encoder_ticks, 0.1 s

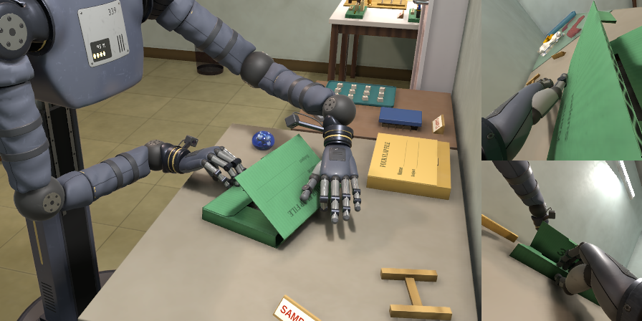R joints 5 2 -81 90 -88 -82 94, 377 99 783, 84 1 -55, 55 -5 84, 15, tips 15 37 122, 21 66 126, 4 69 126, -12 66 122, -27 58 109. L joints 41 32 -48 77 85 -54 -49, 585 111 768, 6 -20 -98, -39 90 -21, 6, tips 64 -95 79, 23 -79 105, 4 -154 102, -18 -145 97, -40 -123 85. Torso joints 654. Base. Camera 925 -851 1392, -44 78 -45, 87 50 0
2109,2073,1132,3078,1043,1119,3117,15,15,37,122,21,66,126,4,69,126,-12,66,122,-27,58,109,2518,2415,1507,2927,3015,1433,1492,6,64,-95,79,23,-79,105,4,-154,102,-18,-145,97,-40,-123,85,654,0,0,2048

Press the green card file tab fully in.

2108,2075,1136,3069,1060,1126,3121,0,15,37,123,21,57,124,4,60,125,-12,64,121,-27,57,109,2502,2435,1497,2976,2969,1460,1525,6,64,-95,80,23,-79,105,4,-153,102,-18,-144,98,-40,-123,85,653,0,0,2048
